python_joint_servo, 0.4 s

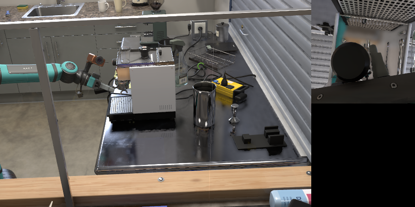R joints -22 -17 121 -61 33 51, 641 119 152, 87 -16 -46, 1 95 -32, 24. Base. Camera 567 -1562 959, 15 87 -47, 98 -19 -5
arm.servo_j([-0.381, -0.296, 2.107, -1.059, 0.576, 0.895])
arm.gripper.move(0.024)
base.move(0.000, 0.000, 0.000)

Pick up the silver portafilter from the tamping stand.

arm.servo_j([-0.371, -0.297, 2.082, -0.938, 0.575, 0.838])
arm.gripper.move(0.000)
